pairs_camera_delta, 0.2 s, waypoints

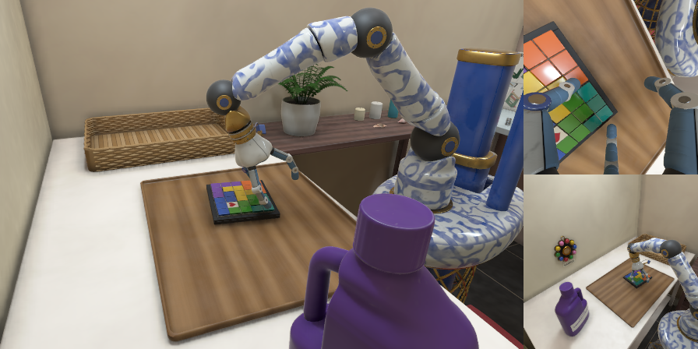R 25 31 888, 42 77 47, 63 12 -76, 102, tips 0 -57 147, 53 31 147, -49 31 147. Camera 471, 2 -91 -42

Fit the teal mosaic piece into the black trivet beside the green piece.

position x=-6 y=-24 z=-13 rotation rx=+0.0 ry=+0.1 rz=-0.1 grip=-1 thumb thumb_x=+0 thumb_y=-1 thumb_z=+0 index index_x=-3 index_y=-2 index_z=+0 middle middle_x=-1 middle_y=-1 middle_z=-1
